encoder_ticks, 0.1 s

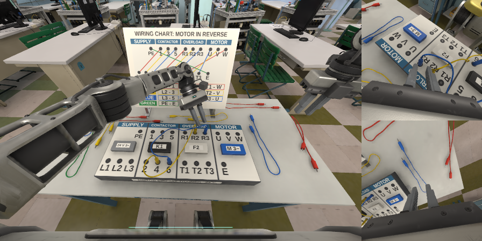R joints 59 71 -44 98 -95 110 -142, 402 -411 210, -6 2 -100, -26 -96 0, 21. L joints 76 -6 -87 35 -60 93 68, 440 -84 104, -57 -38 -73, -50 86 -6, 21. Torso joints 426. Base. Head 0 50. Camera 117 0 495, 64 0 -77, 0 -100 0
2718,2861,1544,3168,966,3295,432,21,2907,1974,1053,2442,1364,3105,2825,21,426,0,0,2048,2048,2617

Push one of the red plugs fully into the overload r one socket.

2705,2874,1544,3142,983,3307,573,21,2939,2041,1070,2547,1357,3111,2752,21,426,0,0,2048,2046,2616
